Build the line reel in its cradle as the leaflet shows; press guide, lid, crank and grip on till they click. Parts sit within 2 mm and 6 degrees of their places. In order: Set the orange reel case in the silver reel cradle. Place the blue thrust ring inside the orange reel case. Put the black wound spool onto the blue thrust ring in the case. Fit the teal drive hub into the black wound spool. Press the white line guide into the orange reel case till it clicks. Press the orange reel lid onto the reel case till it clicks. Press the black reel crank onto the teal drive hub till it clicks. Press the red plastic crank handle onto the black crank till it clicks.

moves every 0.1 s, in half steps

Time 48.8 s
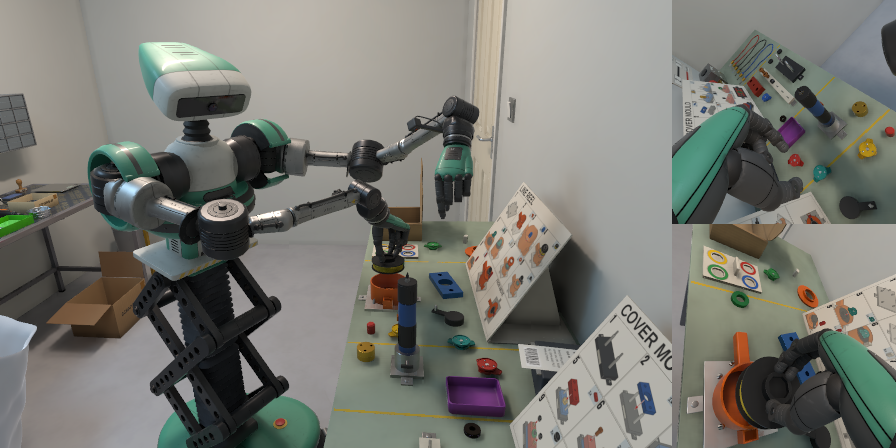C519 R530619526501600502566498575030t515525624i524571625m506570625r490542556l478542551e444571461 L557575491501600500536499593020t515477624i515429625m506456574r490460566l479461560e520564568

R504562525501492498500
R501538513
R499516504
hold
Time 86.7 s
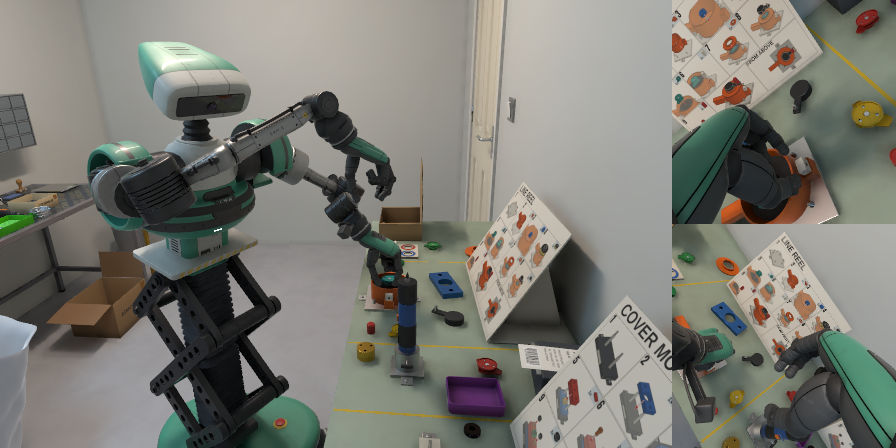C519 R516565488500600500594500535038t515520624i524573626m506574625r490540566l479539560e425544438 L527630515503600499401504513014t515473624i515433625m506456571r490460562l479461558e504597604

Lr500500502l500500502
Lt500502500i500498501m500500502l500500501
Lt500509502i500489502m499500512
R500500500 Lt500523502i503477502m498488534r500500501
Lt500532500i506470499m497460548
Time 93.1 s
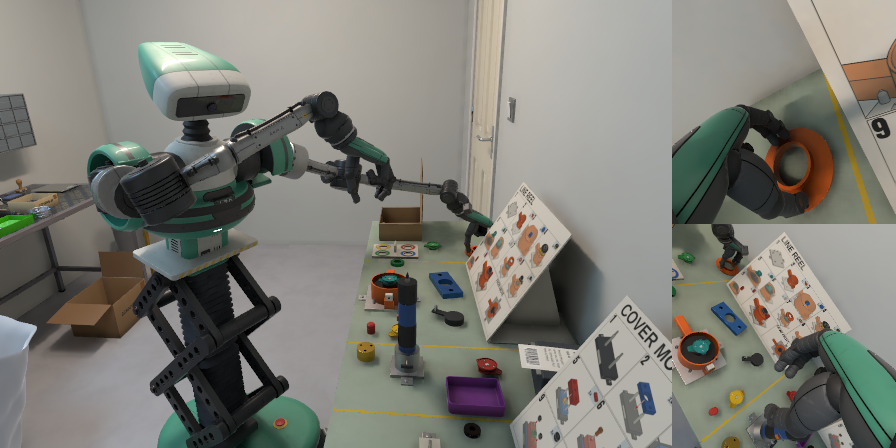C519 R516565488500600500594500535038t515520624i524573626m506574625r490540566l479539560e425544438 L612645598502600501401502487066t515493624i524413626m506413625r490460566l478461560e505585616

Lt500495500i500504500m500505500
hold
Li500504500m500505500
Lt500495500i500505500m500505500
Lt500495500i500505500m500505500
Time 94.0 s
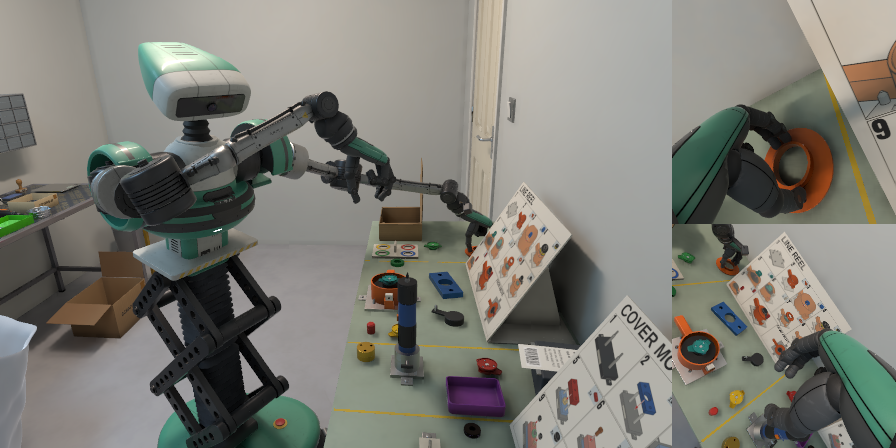C519 R516565488500600500594500535038t515520624i524573626m506574625r490540566l479539560e425544438 L612645597502600501401502487054t515487624i524419626m506418626r490460566l478461560e505585616

Lt501491499i499508499m500506499r500500497l501500498
Lt501484498i499511499m500509498
Lt501483498m500509498r500500497l501499497
Lt501482498i499510499m500509498r500500497
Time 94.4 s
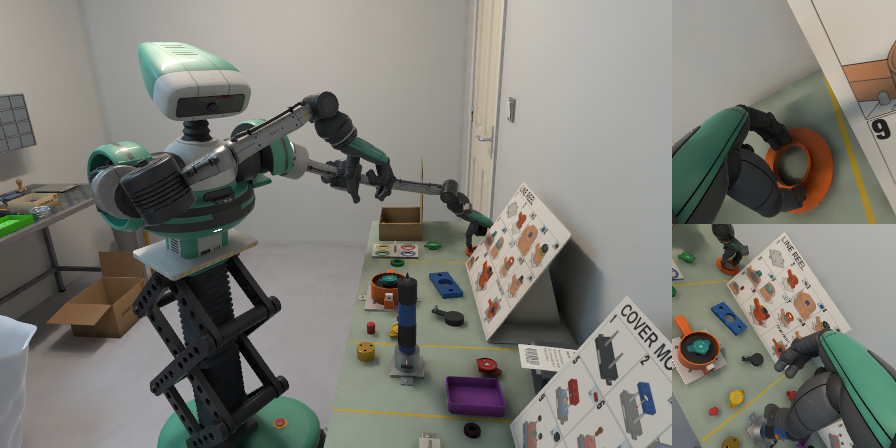C519 R516565488500600500594500535038t515520624i524573626m506574625r490540566l479539560e425544438 L612645597502600501401502487050t515486624i524421625m506421625r490460564l479461558e505585616

Lr500500497l501500498
L500490500r500500497l500500498
L500470500r500500497l500500498
L496438495498502499500
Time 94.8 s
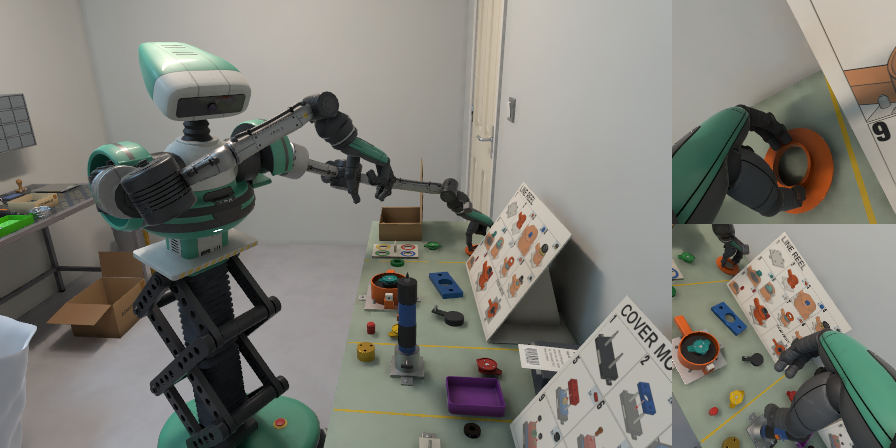C519 R516565488500600500594500535038t515520624i524573626m506574625r490540566l479539560e425544438 L612643597502600501401502487050t515486624i524421626m506421625r490460560l479460554e505585617

L485412487498504499500r500499497l500499498
L477396481500504500500
L470392476500506500500
L470390474500506500500t501482497r499499499l500499499e491446533
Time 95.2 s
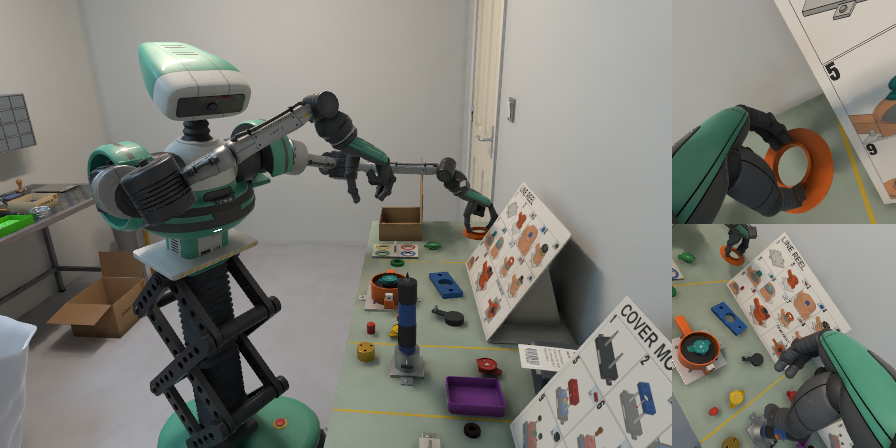C519 R516565488500600500594500535038t515520624i524573626m506574625r490540566l479539560e425544438 L608624594503600500401503489050t515486624i524421626m506421625r490459557l479459552e504577624

L468390472499506502500e497446525
L470388474499506502500
L468388472499506502500r500498499l500500499
L468388472500506500500
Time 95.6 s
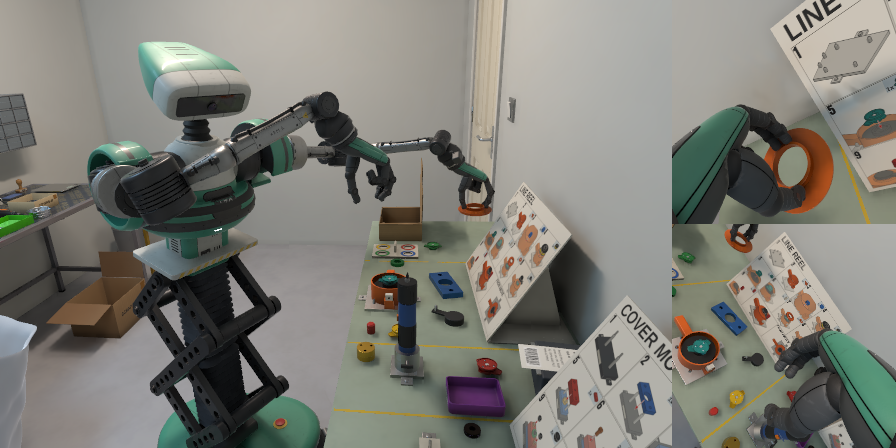C519 R516565488500600500594500535038t515520624i524573626m506574625r490540566l479539560e425544438 L602602589502600500400502494050t515486624i524421626m506421625r490458556l478458551e502567629

L468390472500506500500
L466394471499506502500
L460398467499508502500
L450408457499510502500
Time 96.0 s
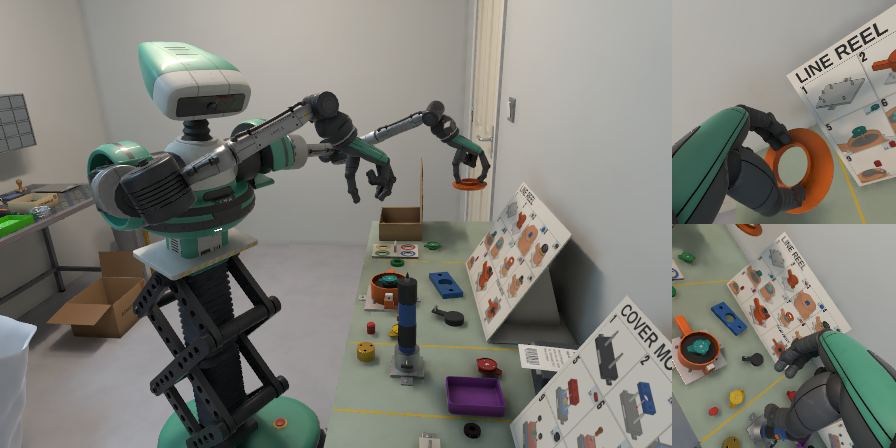C519 R516565488500600500594500535038t515520624i524573626m506574625r490540566l479539560e425544438 L595581583502600500400502498050t515486624i524421626m506421625r490457556l478459551e504565627

L437420448502512501500
L426440438502514501500
L418458432500514500500
L414478427499516502500
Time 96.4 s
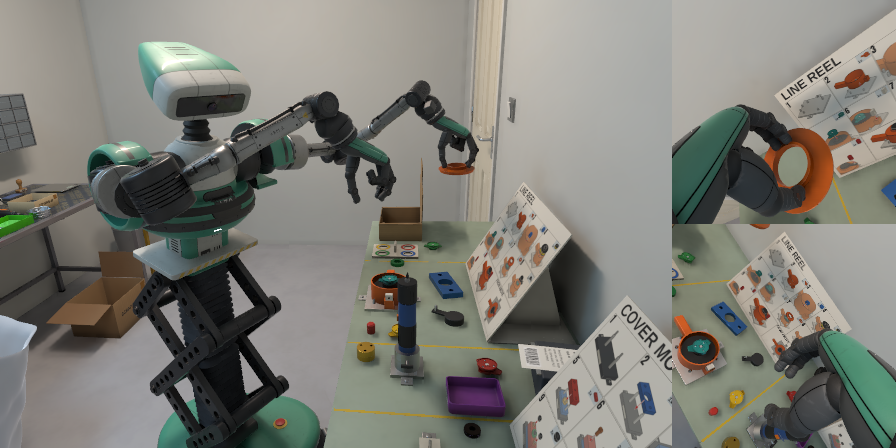C519 R516565488500600500594500535038t515520624i524573626m506574625r490540566l479539560e425544438 L583569573503600500400503506050t515486624i524421626m506421625r490457556l478459551e505564626

L413492426499516502500
L412504423499518502500
L411512425499518502500e502506497
L414526427500516503500e503508495
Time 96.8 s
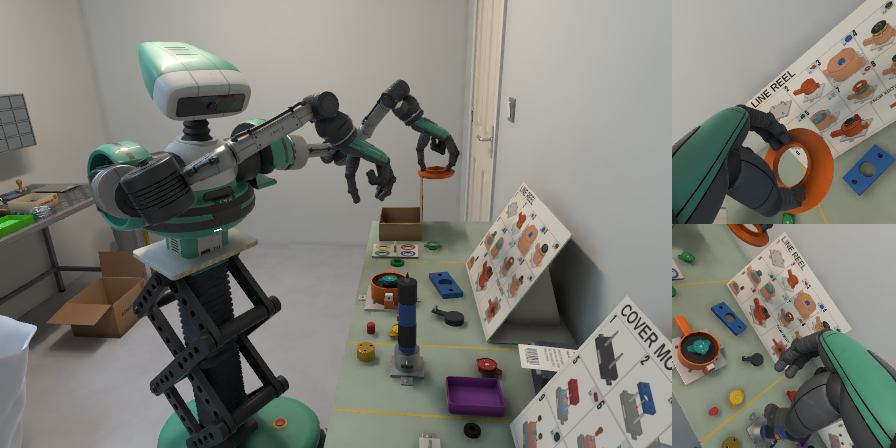C519 R516565488500600500594500535038t515520624i524573626m506574625r490540566l479539560e425544438 L564567556503600500402503518050t515486624i524421626m506421625r490457556l478459551e505564626

L419542430500514503500e501512498
L428562436499514502500e496512502
L436578445499512502500
L445592456499510502500
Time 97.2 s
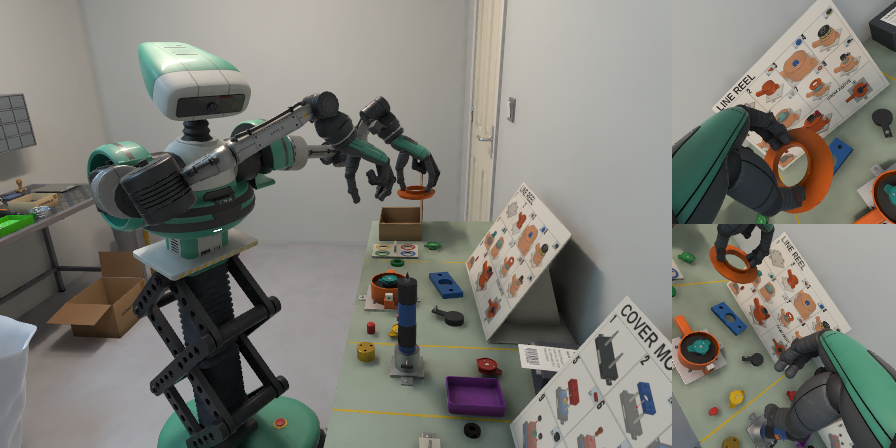C519 R516565488500600500594500535038t515520624i524573626m506574625r490540566l479539560e425544438 L549579544503600500404502527050t515486624i524421626m506421625r490457556l478459551e505567626

L453600462499508502500
L460604467499508502500
L463604469500508500500
L465604470500508500500
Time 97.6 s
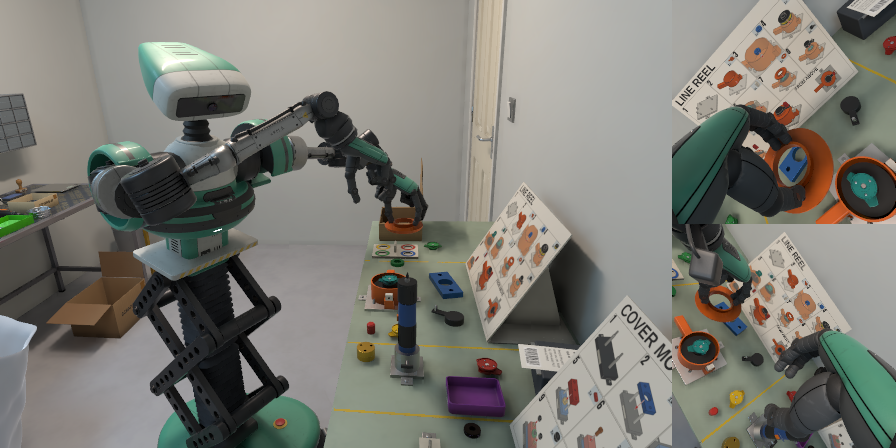C519 R516565488500600500594500535038t515520624i524573626m506574625r490540566l479539560e425544438 L540599537502600500406502533050t515486624i524421626m506421625r490457556l478459551e502569628

L464606472500506500500
L464602472500506500500
L465598473500506500500
L472582478500506500500
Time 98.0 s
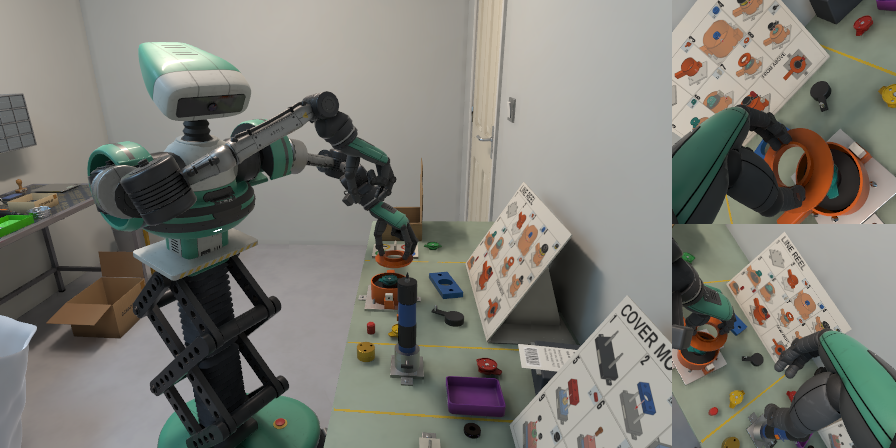C519 R516565488500600500594500535038t515520624i524573626m506574625r490540566l479539560e425544438 L534617532502600500407502536050t515486624i524421626m506421625r490457556l478459551e501579626

L482562484
L493536493
L497516498
hold
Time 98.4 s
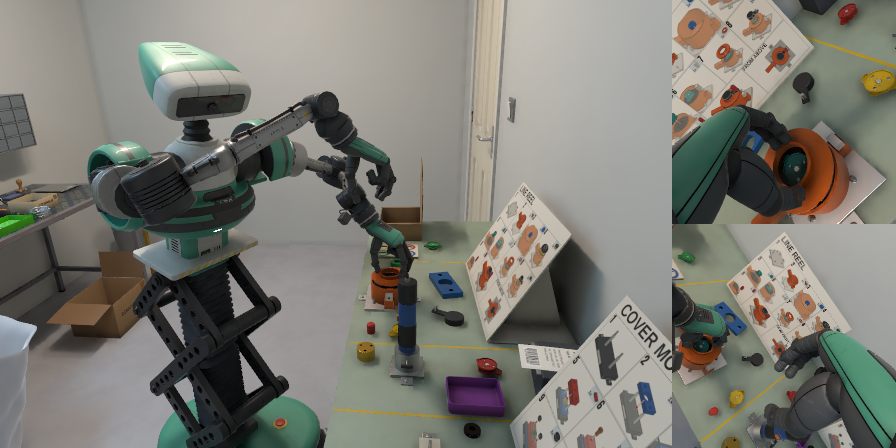C519 R516565488500600500594500535038t515520624i524573626m506574625r490540566l479539560e425544438 L531629529502600500408502538050t515486624i524421626m506421625r490457556l478459551e500584624

hold
hold
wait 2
L500500503497500500500
L500502503
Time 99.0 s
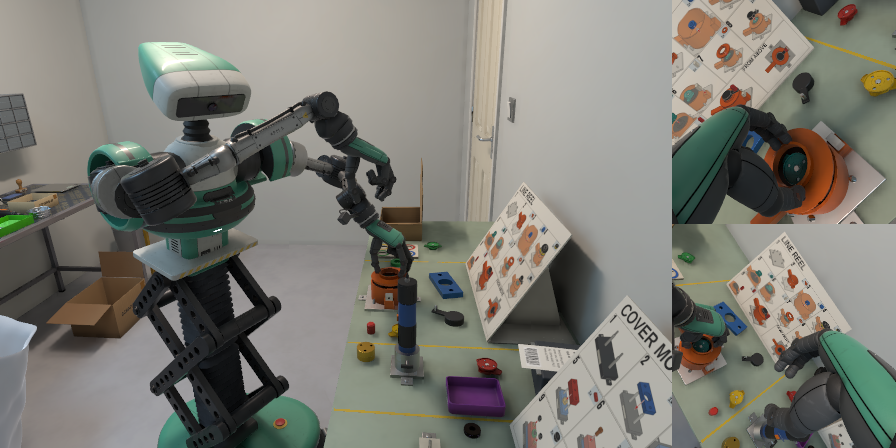C519 R516565488500600500594500535038t515520624i524573626m506574625r490540566l479539560e425544438 L531629529502600499408502538050t515486624i524421626m506421625r490457556l478459551e500584625

L500504503499500502500
L499508502
L499510502t503482498
L500512500
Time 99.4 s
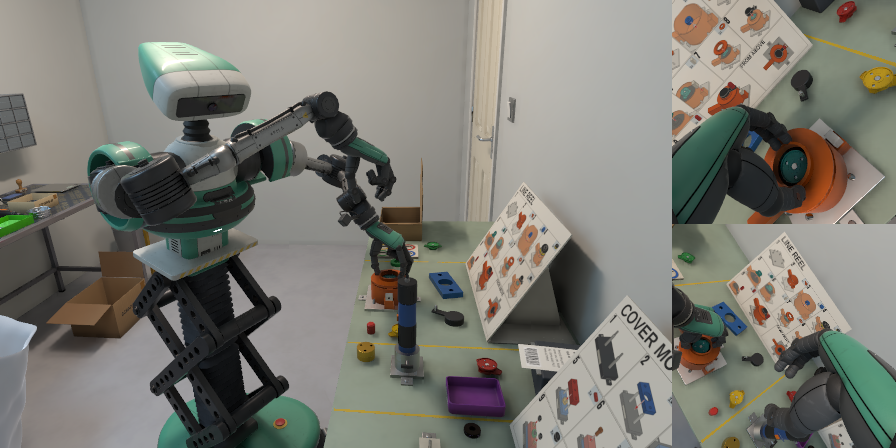C519 R516565488500600500594500535038t515520624i524573626m506574625r490540566l479539560e425544438 L531630529501600499408501538050t515486624i524421626m506421625r490457556l478459551e500583625

L500510500
L500512500
Lt501482497m499508499
L500498500
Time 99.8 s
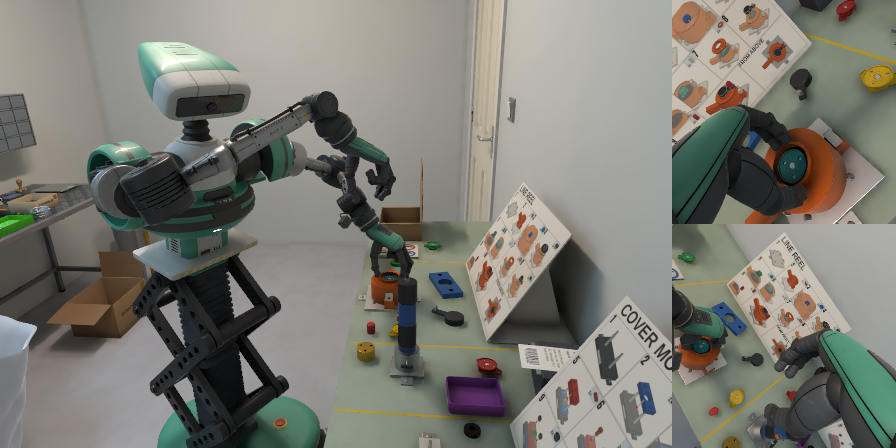C519 R516565488500600500594500535038t515520624i524573626m506574625r490540566l479539560e425544438 L531632529501600499408502538050t516486625i524421626m506421625r490457556l478459551e499584625

hold
L500500500
hold
hold
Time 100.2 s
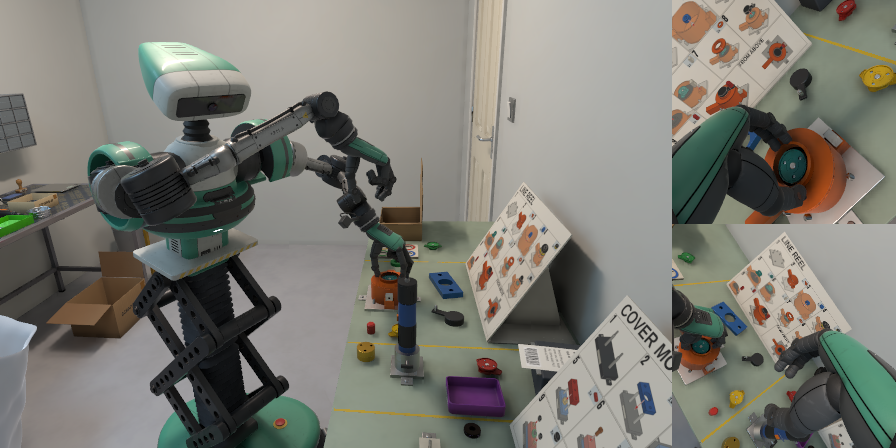C519 R516565488500600500594500535038t515520624i524573626m506574625r490540566l479539560e425544438 L531632529501600499408501538050t516486625i524421626m505421626r490457556l478459551e499584625

Lt500482497m501508498
hold
L500504500
L500508500
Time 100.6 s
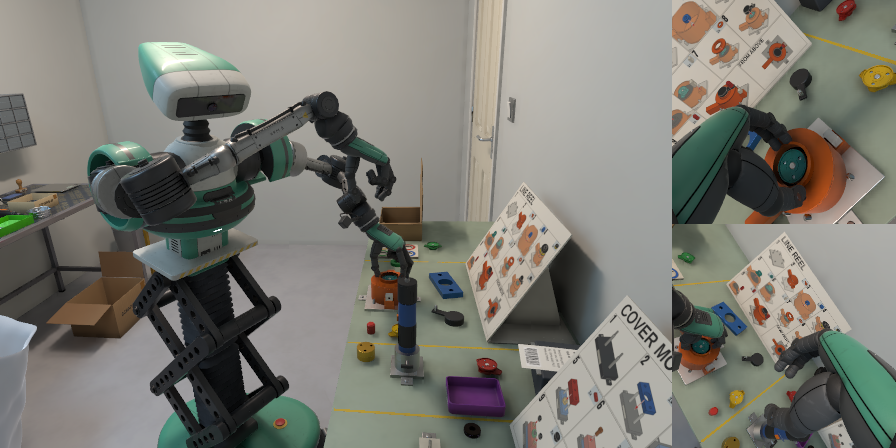C519 R516565488500600500594500535038t515520624i524573626m506574625r490540566l479539560e425544438 L531632529501600499408502538050t515486624i524421626m506421625r490457556l478459551e499584625

L500512500
L499516502
L499520502
L499524502
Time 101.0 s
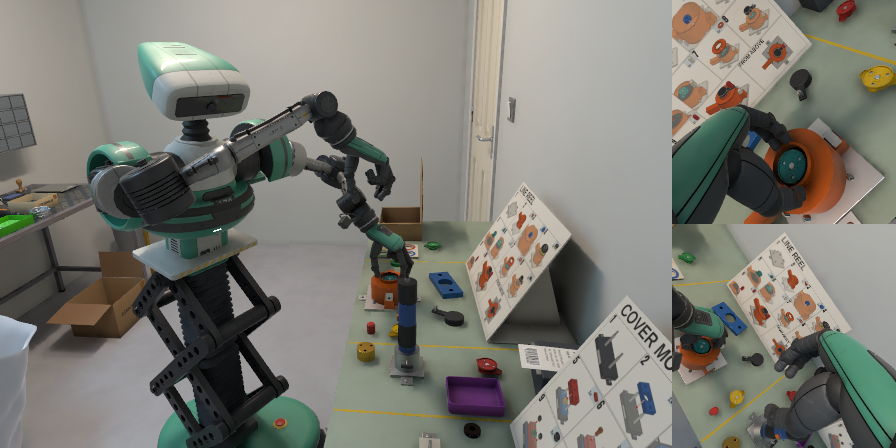C519 R516565488500600500594500535038t515520624i524573626m506574625r490540566l479539560e425544438 L531632529501600498408502538050t515486624i524422626m506421625r490457556l478459551e499584625

L499528502
L499530502
L499536502
L499540502
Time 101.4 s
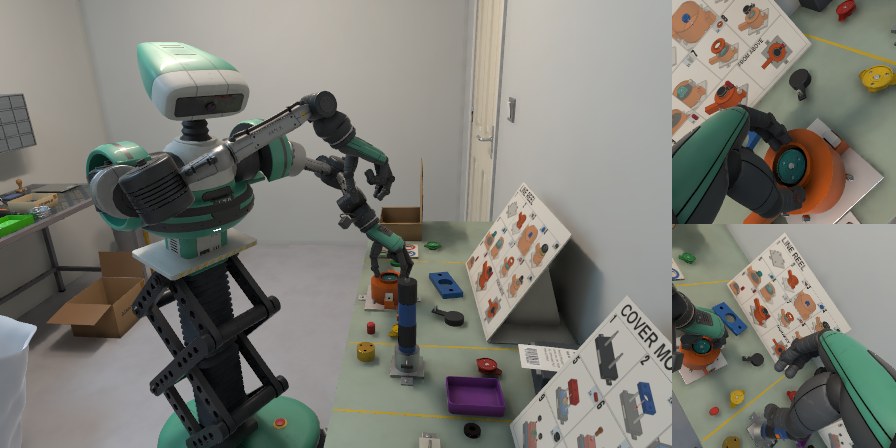C519 R515564488500600500594500535038t515520624i524573626m506574625r490540566l479539560e425544438 L531632529501600498408502538050t514487624i524422625m506422625r490457556l478459551e499585625

L503502500500500500500
L502502501
hold
hold
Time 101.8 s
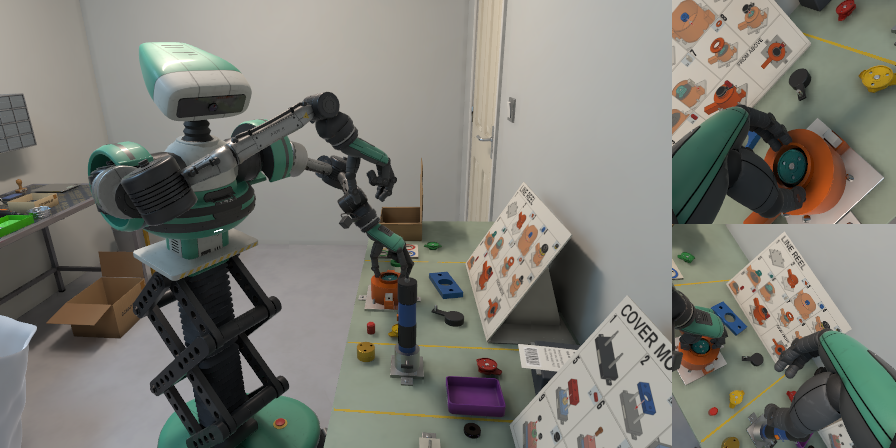C519 R516565488500600500594500535038t515520624i524573626m506574625r490540566l479539560e425544438 L531632529500600498408501538050t515487624i524422625m506422625r490457556l478459551e499584625

hold
hold
L499500502
L499498502
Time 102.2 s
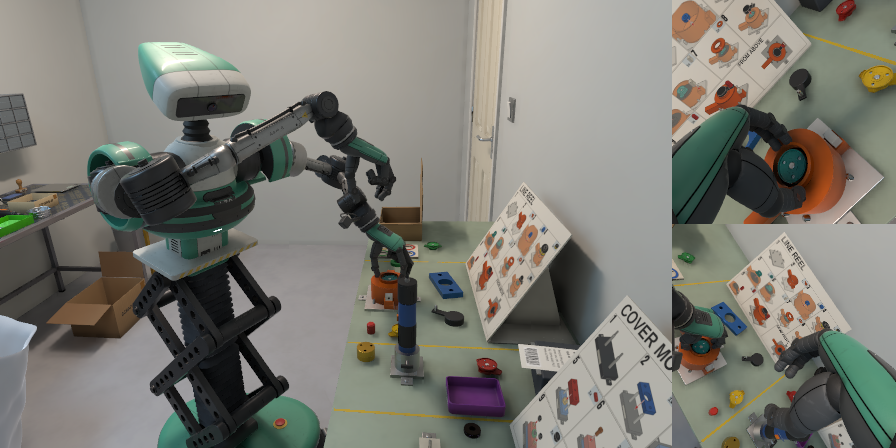C519 R516565488500600500594500535038t515520624i524573626m506574625r490540566l479539560e425544438 L531632529501600498408501538050t515486624i524422626m506422625r490457556l478459551e499584625

L499496502
hold
L500494500
hold
hold
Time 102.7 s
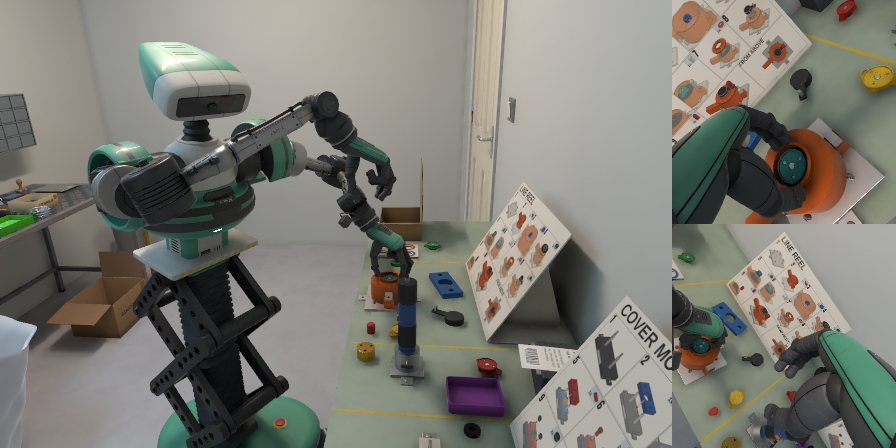C519 R516565488500600500594500535038t515520624i524573626m506574625r490540566l479539560e425544438 L531632529501600498408502538050t515486624i524422626m506422625r490457556l478459551e499584625

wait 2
L498498499
hold
L497500500
L497502500t501486498i499507499m500506498
Lt500495500i500502500m500502500
Lt500501500i500499500m500499500
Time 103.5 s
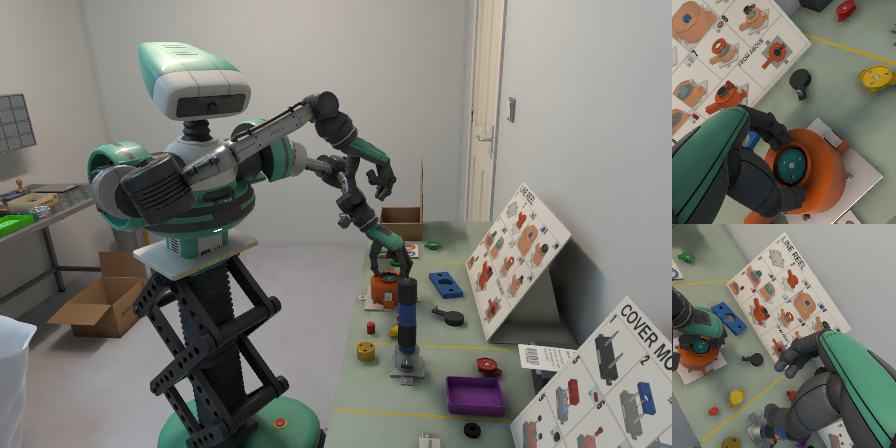C519 R516565488500600500594500535038t515520624i524573626m506574625r490540566l479539560e425544438 L531632529501600498408502538051t514487624i524421626m506421625r490457556l478459551e499584626

Lt500501500i500499500m500499500
Lt500502500i500498500m500498500
Lt500502500i500498500m500498500
L500500500t500505500i500494500m500495500r500501501l500501501
R500500500 Lt501503500i500495500r500500503
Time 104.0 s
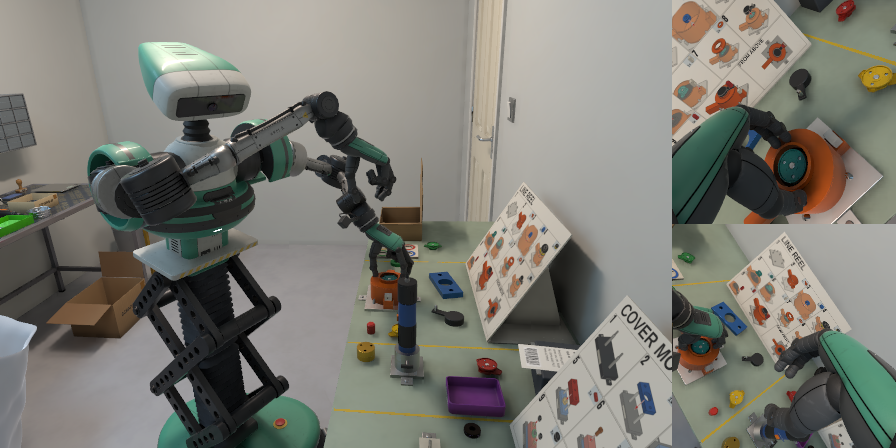C519 R516565488500600500594500535038t515520624i524573626m506574625r490540566l479539560e425544438 L531632529501600498408502538061t514491624i524416626m506416625r490457557l478459551e499584626

Lr500501505l501502505
Lr500503505l501501504
L500496500r500502505
L501480498500502500500r500501505l500500502
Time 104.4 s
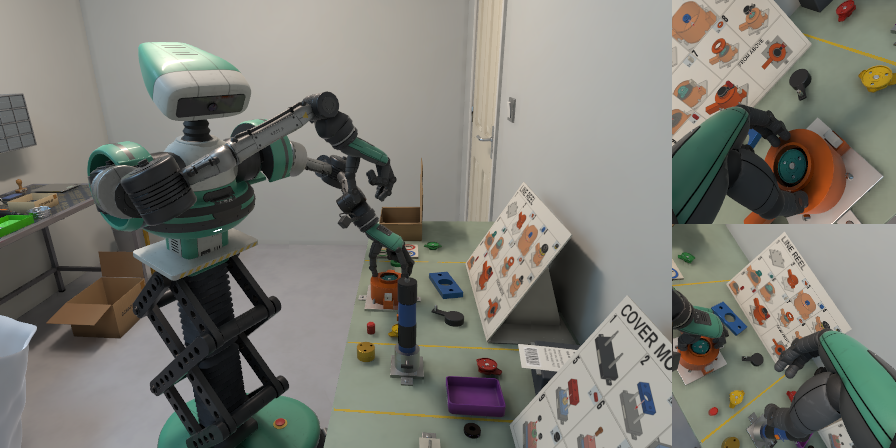C519 R516565488500600500594500535038t515520624i524573626m506574625r490540566l479539560e425544438 L531632529501600498408502538063t515492624i524414626m506415625r490460562l478461555e499584625

L503464495500508500500t500499500i500501500m500501500l501500504
L520466482500526500500t500495500i499501500m500502500
L536478469503546500500t500499500m500501500
L548492460503558500500i500501500l500500501
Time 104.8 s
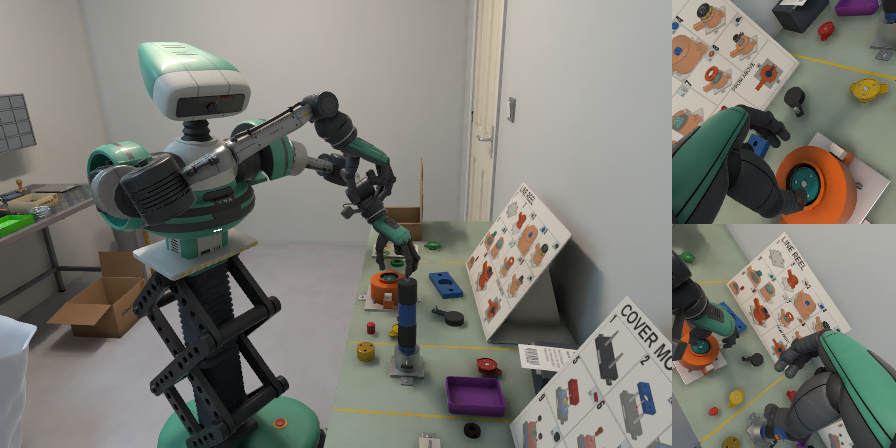C519 R516565488500600500594500535038t515520624i524573626m506574625r490540566l479539560e425544438 L535626525501600499418501557059t515490624i523415626m506416625r490460566l479461559e501582625

L551500455500562500500
L554504455498562499500
L553502457498564499500
L551502455500564500500
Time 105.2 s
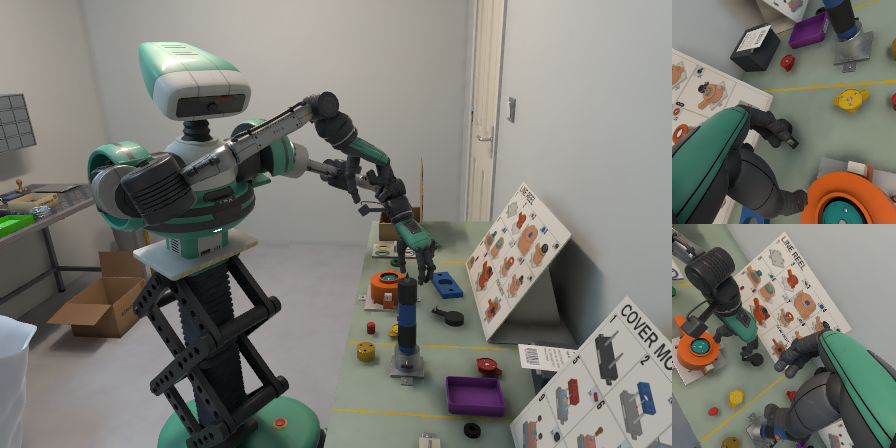C519 R516565488500600500594500535038t515520624i524573626m506574625r490540566l479539560e425544438 L545626517501600499445501584060t515491624i524416626m506416625r490460566l479461560e504585618

L551504455500564500500
L551506455500564500500
L553506457498564499500
L553508457498564499500
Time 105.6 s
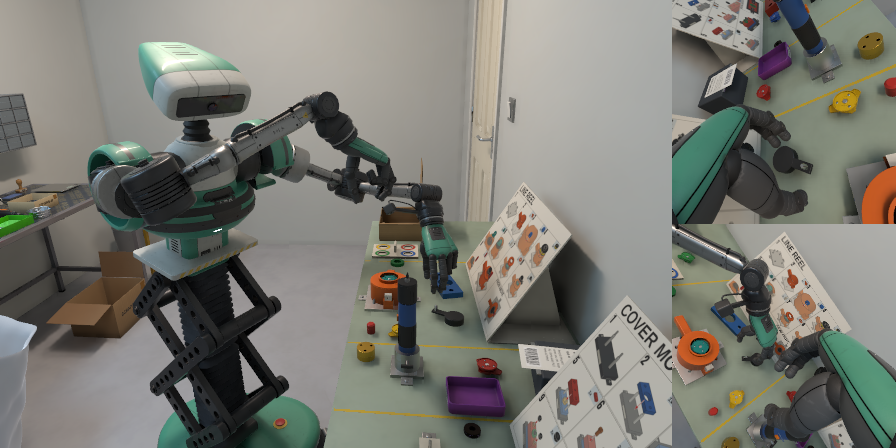C519 R516565488500600500594500535038t515520624i524573626m506574625r490540566l479539560e425544438 L556627507500600499492501600060t515491624i524416626m506416625r490460566l479461560e510590603

L553510457501562498500
L549514459501560498500
L545516461501556498500
L531526473500540500500
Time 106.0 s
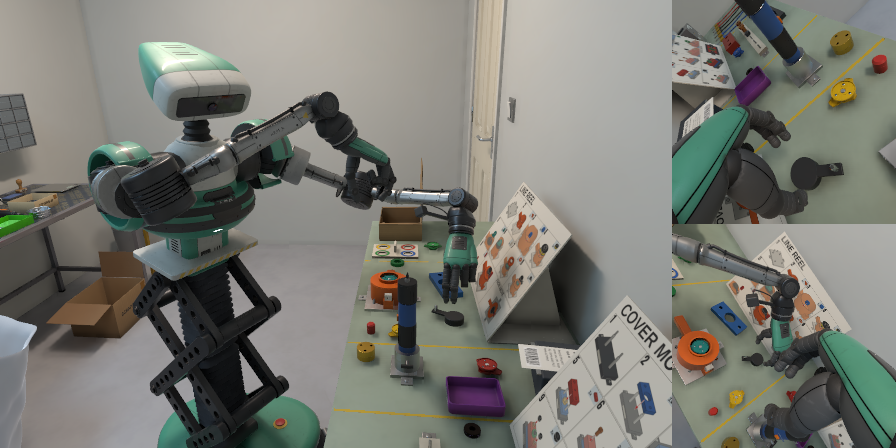C519 R516565488500600500594500535038t515520624i524573626m506574625r490540566l479539560e425544438 L565630500500600500528500596060t515491624i524416626m506416625r490460566l479461560e515587579

L518530486498524499500
L506524499
L503508502
L500502503501500498500
